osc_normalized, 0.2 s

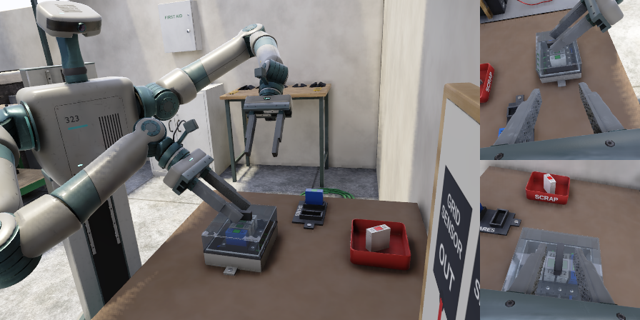R 611 114 97, 67 38 -63, 50 -87 0, 44. L 510 286 168, 37 -63 -68, -86 -51 -1, 62. Base. Camera 1133 -304 442, -73 60 -33, 66 75 -8

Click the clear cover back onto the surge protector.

[0.006, 0.000, 0.110, 0.000, 0.000, 0.000, 0.31, 0.000, 0.000, 0.000, 0.000, 0.000, 0.000, 0.04, 0.000, 0.000, 0.000]
